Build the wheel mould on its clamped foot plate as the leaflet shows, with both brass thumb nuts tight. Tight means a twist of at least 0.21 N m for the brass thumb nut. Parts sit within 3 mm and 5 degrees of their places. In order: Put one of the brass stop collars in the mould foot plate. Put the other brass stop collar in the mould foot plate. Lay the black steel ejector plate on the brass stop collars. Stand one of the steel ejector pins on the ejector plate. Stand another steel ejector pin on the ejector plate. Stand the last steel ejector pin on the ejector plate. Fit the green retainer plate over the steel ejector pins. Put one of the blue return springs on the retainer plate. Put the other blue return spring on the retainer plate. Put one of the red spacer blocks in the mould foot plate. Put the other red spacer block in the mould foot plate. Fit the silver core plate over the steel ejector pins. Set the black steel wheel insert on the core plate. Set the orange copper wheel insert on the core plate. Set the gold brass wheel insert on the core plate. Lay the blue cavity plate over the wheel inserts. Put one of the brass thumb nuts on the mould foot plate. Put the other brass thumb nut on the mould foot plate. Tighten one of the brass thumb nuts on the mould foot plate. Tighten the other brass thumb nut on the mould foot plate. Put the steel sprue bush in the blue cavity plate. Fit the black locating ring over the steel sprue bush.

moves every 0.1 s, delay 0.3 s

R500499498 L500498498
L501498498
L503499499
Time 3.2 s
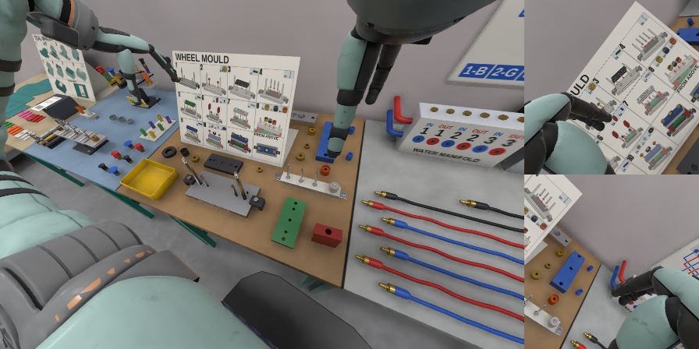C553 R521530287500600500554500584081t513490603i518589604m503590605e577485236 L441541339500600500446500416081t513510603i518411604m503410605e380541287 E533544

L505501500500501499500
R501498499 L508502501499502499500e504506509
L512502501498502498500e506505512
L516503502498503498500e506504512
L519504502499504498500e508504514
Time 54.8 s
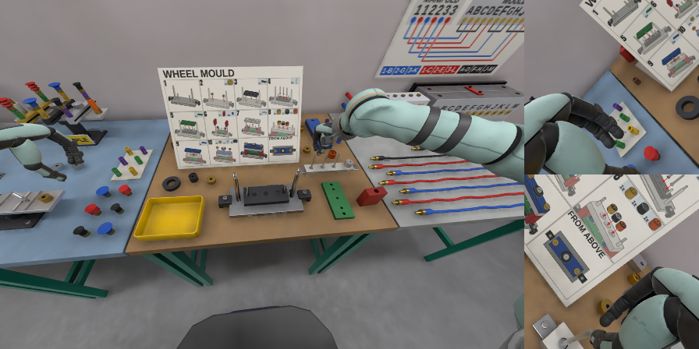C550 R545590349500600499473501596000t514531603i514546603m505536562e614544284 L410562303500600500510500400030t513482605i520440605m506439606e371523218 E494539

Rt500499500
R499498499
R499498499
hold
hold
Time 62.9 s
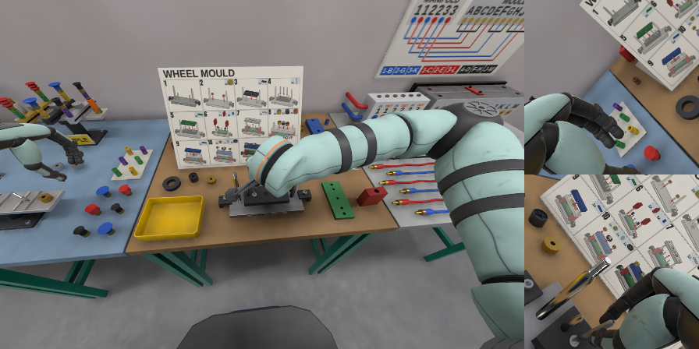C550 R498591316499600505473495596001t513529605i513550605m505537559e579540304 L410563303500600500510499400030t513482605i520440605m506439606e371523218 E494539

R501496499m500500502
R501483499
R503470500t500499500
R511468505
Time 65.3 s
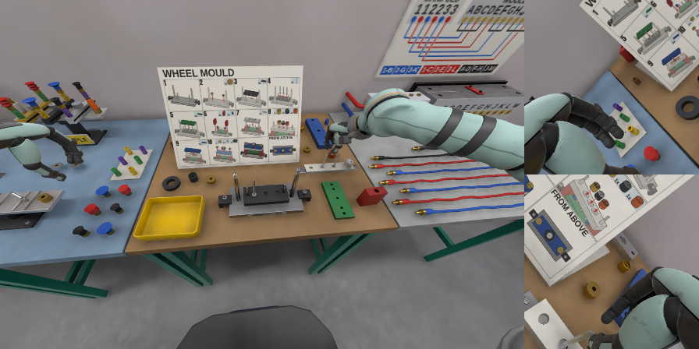C550 R555590350500600500473500596007t513526605i513553605m505537562e618544278 L410562303500600500510500400030t513482605i520440605m506439606e371523218 E494539

R499499499
hold
R500498499
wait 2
R501508499
R502516499
R501516499
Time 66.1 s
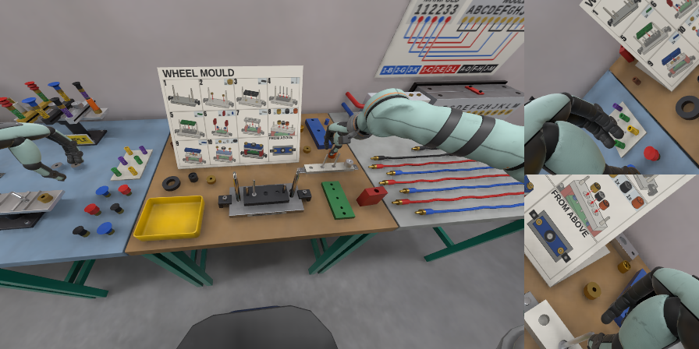C550 R555590350500600500473500596007t513526605i513553605m505537562e618544279 L410562303500600500510500400030t513482605i520440605m506439606e371523218 E494539

R500513499
R500507499500500500500
hold
hold
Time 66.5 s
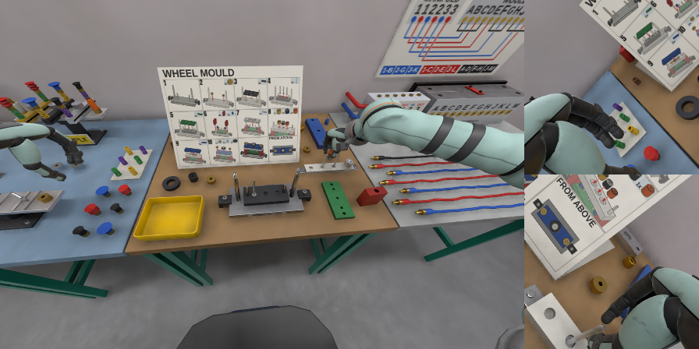C550 R555596350500600500473500596007t513526605i513553605m505537562e618547279 L410562303500600500510499400030t513482605i520440605m506439606e371523218 E494539

Rt500504500i500498500
Rt500506500i500496500
hold
Rt500502500i500497500
Rt500503499i500497499m500500499
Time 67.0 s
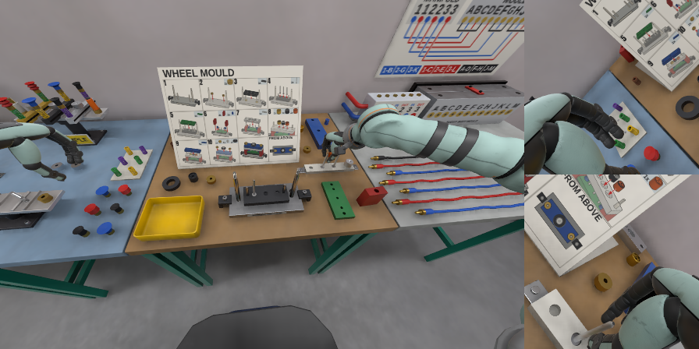C550 R555598350500600500473500596006t513526605i513552605m505537562e618547279 L410562303500600500510500400030t513482605i520440605m506439606e371523218 E494539

Rt500501500i500498500m500499500
Rt500503499i500498499m500500499
Rm500500499
Rt500503499m500500498
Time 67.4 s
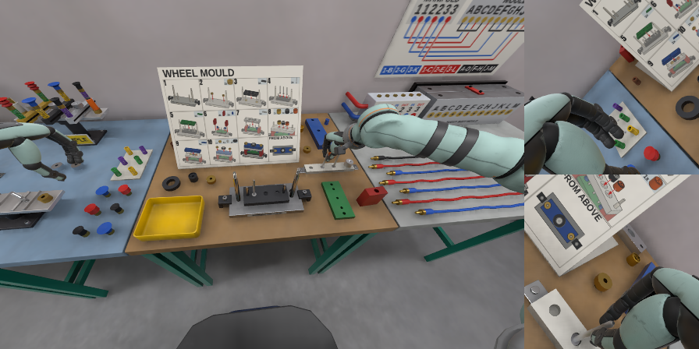C550 R555598350500600500473500596000t513531605i513548605m505537562e618547279 L410562303500600500510500400030t513482605i520440605m506439606e371523218 E494539

Ri500498500m500500498
R500496498m500500498
R499482498
R496467496
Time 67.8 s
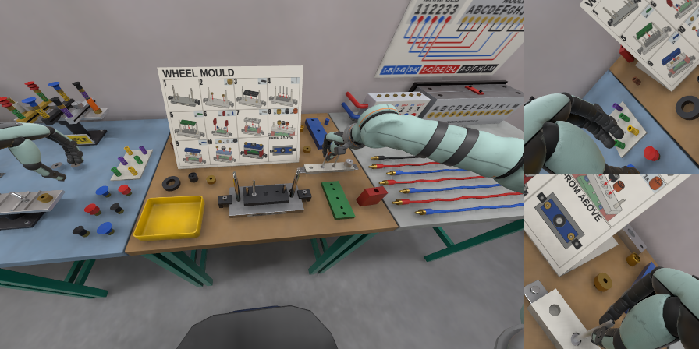C550 R555598350500600500473500596000t513532604i513548605m505537561e618547279 L410562303500600500510500400030t513482605i520440605m506439606e371523218 E494539

R488461491
R480461486
R471465480
R464471475
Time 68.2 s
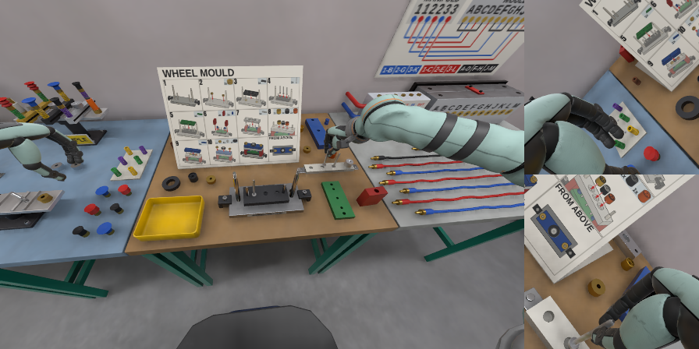C550 R554588348500600500474500596000t513532604i513548605m505537559e618542279 L410562303500600500510500400030t513482605i520440605m506439606e371523217 E494539

R459479472
R456485471
R455489470499500500500
R455493469
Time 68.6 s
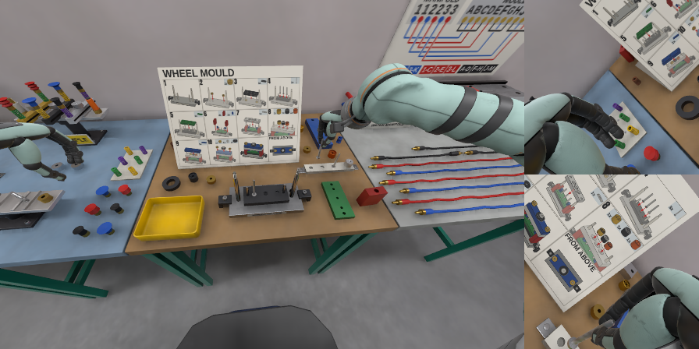C550 R542576341500600500474500596000t513532604i513548605m505537559e614538282 L410562303500600499510499400030t513482605i520440605m506439606e371523218 E494539

R457500470
R461508473
R468517478
R476525482
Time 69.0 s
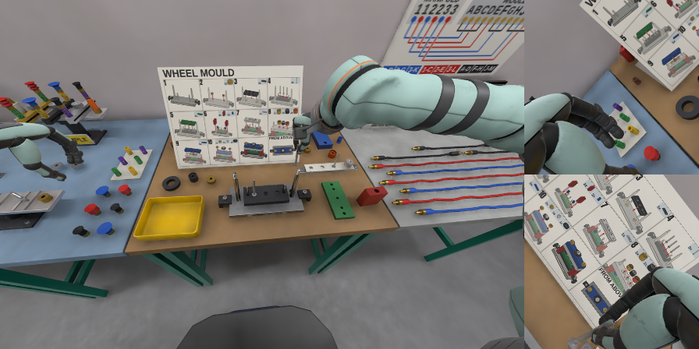C550 R522571328500600500474500597000t513532604i513548605m505537559e602533292 L410562303500600499510499400030t513482605i520440605m506439606e371523218 E494539

R486529489
R494528494
R499517497
hold
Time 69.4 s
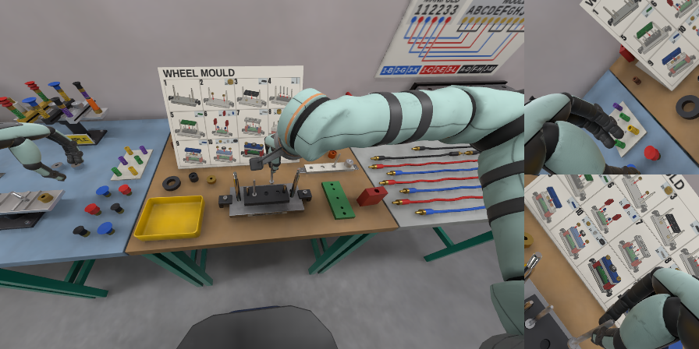C550 R508579318501600500474500596000t513532604i513548605m505537559e589533300 L410562303500600499510499400030t513482605i520440605m506439606e371523218 E494539

hold
hold
hold
hold
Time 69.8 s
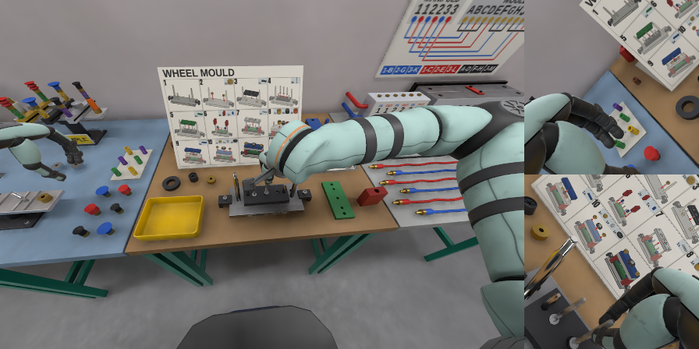C550 R505587317500600500474500596000t513532604i513548605m505537559e586538301 L410562303500600500510500400030t513482605i520440605m506439606e371523217 E494539

R502499500
hold
R502498499
hold
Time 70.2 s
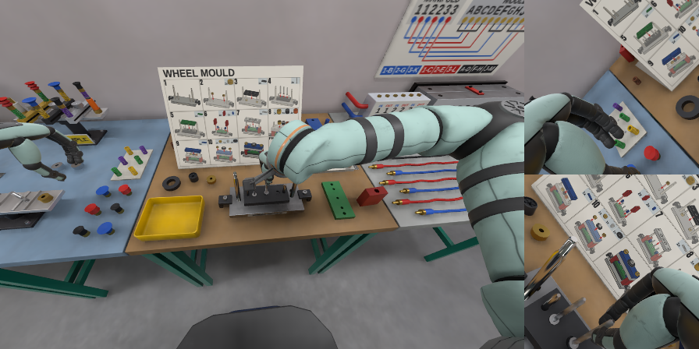C550 R506587317500600500474500596000t513532604i513548605m505537559e587538301 L410562303500600500510500400030t513482605i520440605m506439606e371523218 E494539

hold
R501500498506500502500
R501501497510499504500
R501501497507499503500
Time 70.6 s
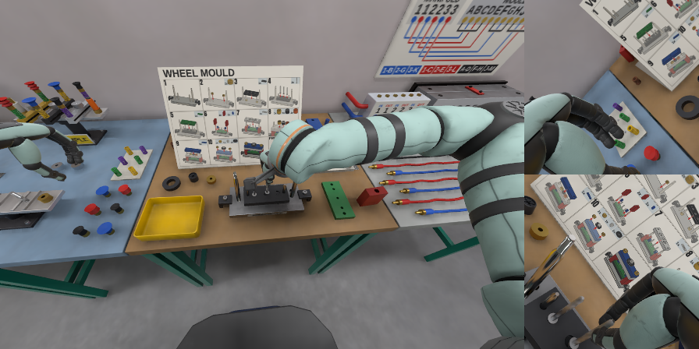C550 R506587317500600500474500596000t513532604i513548605m505537559e587538301 L410562303500600500510500400030t513482605i520440605m506439606e371523218 E494539

hold
R501500499
hold
hold
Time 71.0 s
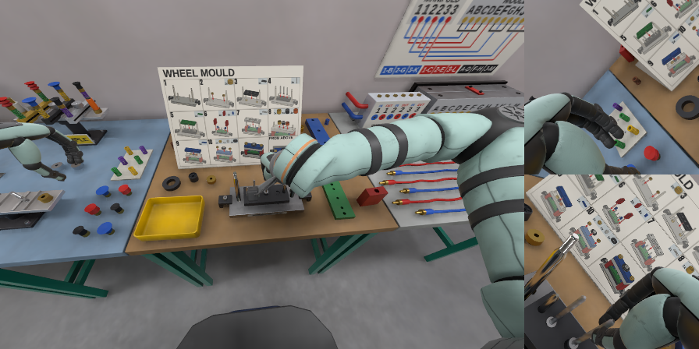C550 R506588317496599509473490596000t513532604i513548605m505537559e588541301 L410562303500600500510500400030t513482605i520440605m506439606e371523218 E494539

hold
R501499499
R500500499
R500502499
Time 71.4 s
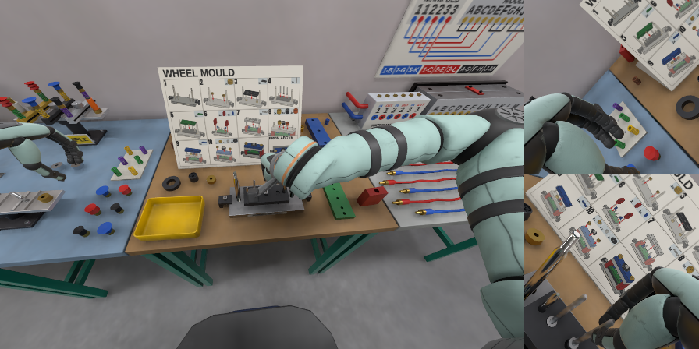C550 R506588317496600509473490596000t513532604i513548605m505537559e588541301 L410562303500600500510499400030t513482605i520440605m506439606e371523218 E494539

R501502499
R501501499
hold
hold
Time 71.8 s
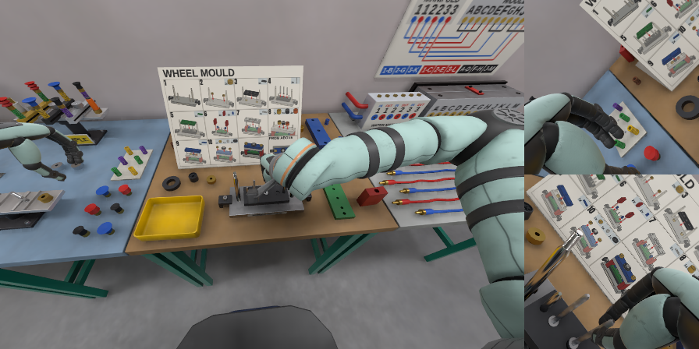C550 R506589317496600509473490596000t513532604i513548605m505537559e588541301 L410562303500600500510500400030t513482605i520440605m506439606e371523218 E494539

hold
hold
R501499500
R501500500
R501500499
